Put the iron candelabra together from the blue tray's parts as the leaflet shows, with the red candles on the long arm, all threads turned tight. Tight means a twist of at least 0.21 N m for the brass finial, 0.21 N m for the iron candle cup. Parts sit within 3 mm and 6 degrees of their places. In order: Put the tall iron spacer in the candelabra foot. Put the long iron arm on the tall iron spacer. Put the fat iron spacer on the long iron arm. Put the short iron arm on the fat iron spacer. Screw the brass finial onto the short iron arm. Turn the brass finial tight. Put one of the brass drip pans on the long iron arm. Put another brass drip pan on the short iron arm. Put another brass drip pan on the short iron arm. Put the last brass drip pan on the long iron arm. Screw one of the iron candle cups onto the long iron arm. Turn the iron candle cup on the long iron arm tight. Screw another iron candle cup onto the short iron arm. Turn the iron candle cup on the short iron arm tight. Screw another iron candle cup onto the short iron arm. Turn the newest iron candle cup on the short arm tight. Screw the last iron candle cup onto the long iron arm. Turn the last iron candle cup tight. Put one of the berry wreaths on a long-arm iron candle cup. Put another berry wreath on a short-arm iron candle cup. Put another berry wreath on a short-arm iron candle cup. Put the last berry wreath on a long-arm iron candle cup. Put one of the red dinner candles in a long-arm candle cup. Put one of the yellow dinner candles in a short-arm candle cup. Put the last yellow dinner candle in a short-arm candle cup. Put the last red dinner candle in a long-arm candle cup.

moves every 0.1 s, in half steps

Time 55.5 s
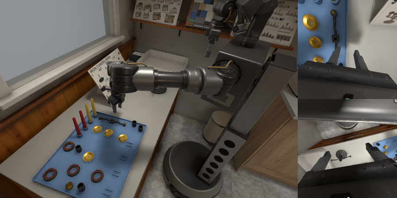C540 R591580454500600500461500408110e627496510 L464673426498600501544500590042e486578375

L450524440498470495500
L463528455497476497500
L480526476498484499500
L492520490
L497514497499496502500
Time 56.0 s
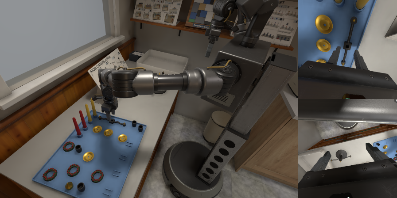C540 R591580454500600500461500408110e627495510 L457680417500600500529500596042e486582372

L500506500
L502502501500500500500
hold
L500500500
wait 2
L500510500
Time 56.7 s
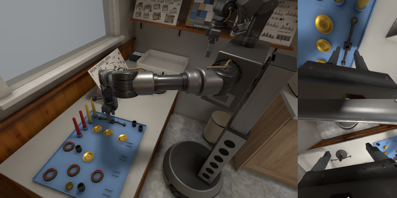C540 R591580454500600500461500408110e627495510 L457680417500600500529500596042e486583372

L500520500
L500530500
L499532502
L499530502
L502526501
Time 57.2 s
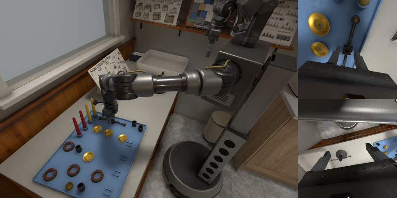C540 R591580454500600500461500408110e627495510 L457688417500600500529500596042e486587374

L500516500
L500510500
L500506500
hold
hold
